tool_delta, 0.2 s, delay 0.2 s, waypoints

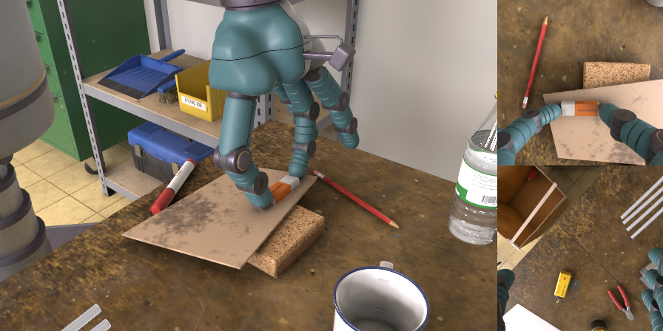R -474 184 78, 0 100 0, 100 0 9, 202, tips 0 -119 232, 37 116 235, 0 116 235, -37 116 235. L 31 376 555, 11 99 -10, -62 0 -78, 59, tips 0 44 232, 37 -138 225, 0 -43 235, -37 -138 225. Camera 436, -2 54 84, 100 3 0

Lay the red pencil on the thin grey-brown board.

R500500500 L500500479500500500512t500507500i500483489m500494500r500483489
